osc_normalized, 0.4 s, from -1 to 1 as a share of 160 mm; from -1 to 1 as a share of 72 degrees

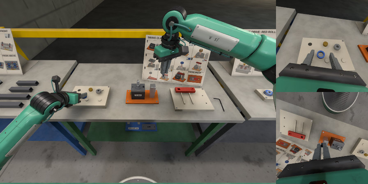R 579 -123 1052, 0 0 -100, -46 89 0, 8. L 578 327 897, 79 -13 -60, -16 -99 0, 54. Base. Head 0 46. Camera 135 0 1373, 69 0 -72, 0 -100 0

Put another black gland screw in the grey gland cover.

[-0.062, 0.603, 0.001, -0.001, 0.000, 0.094, 1.00, 0.001, 0.002, -0.001, 0.000, 0.000, 0.000, 0.03, 0.000, 0.000, 0.000, 0.000, 0.000]
